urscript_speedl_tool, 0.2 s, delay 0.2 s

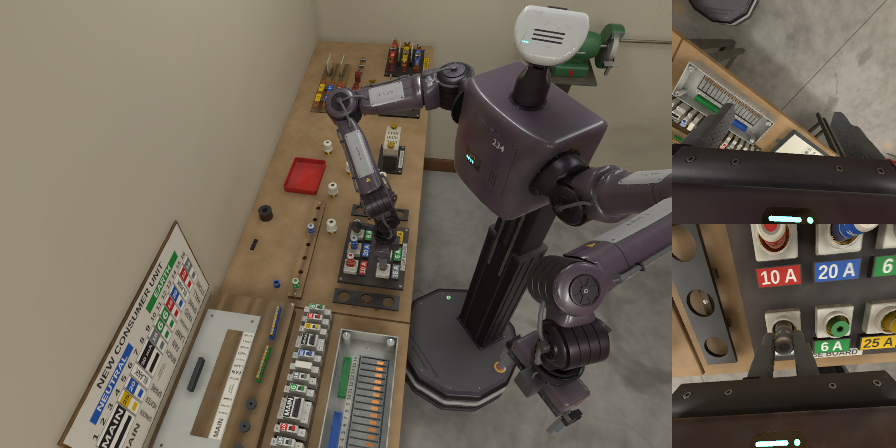R 88 1170 809, 0 100 0, 18 0 98, 20. L 284 779 260, 0 100 0, 43 0 -90, 110. Base. Camera 1249, -4 77 63, 100 5 0

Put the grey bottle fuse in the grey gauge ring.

speedl(in_tool([0.000, 0.000, 0.000, 0.00, 0.00, 0.00]), a=5) # right
rq_move(173) # right
speedl(in_tool([0.000, 0.000, 0.000, 0.00, 0.00, 0.00]), a=5) # left
rq_move(0) # left
set_base([0.000, 0.000, 0.00])
